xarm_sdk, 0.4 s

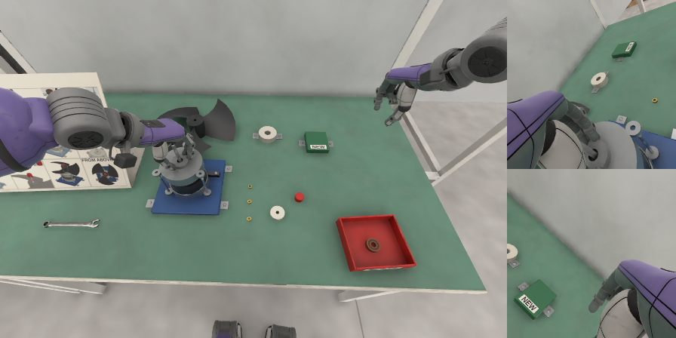R 530 -268 202, 0 0 -100, 97 23 0, 22, tips 15 21 124, 15 73 126, 7 43 74, -10 40 66. L 415 208 125, 1 0 -100, -83 56 -1, 30, tips 14 -25 124, 24 -69 125, 6 -70 125, -10 -43 56. Base. Head 4 55. Camera 114 6 538, 57 4 -82, 8 -100 0
right.set_servo_cartesian([530.3, -267.7, 202.2, -180.0, 0.2, 103.2])
right.set_gripper_position(199)
right.move_thumb(14.8, 20.7, 124.4)
right.move_index(15.1, 73.1, 125.7)
right.move_middle(6.7, 43.3, 73.9)
right.move_ring(-9.8, 39.9, 65.8)
left.set_servo_cartesian([414.5, 207.7, 125.2, -179.7, 0.4, -123.8])
left.set_gripper_position(267)
left.move_thumb(14.5, -24.8, 124.1)
left.move_index(23.6, -69.5, 125.1)
left.move_middle(5.8, -70.3, 125.0)
left.move_ring(-10.0, -42.7, 55.8)
base.move(0.0, 0.0, 0.0)
head.move(4.3, 55.1)

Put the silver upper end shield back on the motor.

right.set_servo_cartesian([530.2, -267.7, 202.4, -180.0, 0.2, 103.2])
right.move_thumb(14.9, 20.5, 124.4)
right.move_index(15.1, 72.2, 125.7)
right.move_middle(6.6, 44.0, 73.3)
right.move_ring(-9.8, 39.9, 65.9)
left.set_servo_cartesian([413.8, 207.7, 117.2, -179.7, 0.4, -123.8])
left.set_gripper_position(136)
left.move_thumb(17.2, -49.9, 115.9)
left.move_index(21.8, -55.6, 121.3)
left.move_middle(6.2, -57.2, 119.8)
left.move_ring(-9.9, -41.8, 56.3)
base.move(0.0, -0.1, 0.0)
